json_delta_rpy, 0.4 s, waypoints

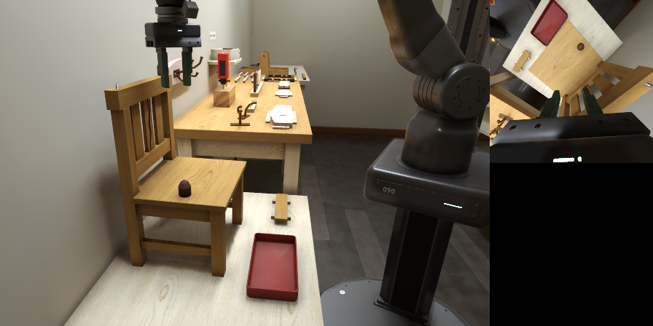R 385 -521 426, 1 0 -100, 96 -29 1, 44. Base. Camera 942 35 531, -78 -51 -37, -55 83 1

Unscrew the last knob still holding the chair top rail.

{"arm": {"position": {"x": -89.0, "y": -94.6, "z": 85.1}, "rotation": {"roll": 0.2, "pitch": 0.3, "yaw": -23.8}}, "base": {"forward": 0.1, "left": 0.2, "turn_left": 0.0}}
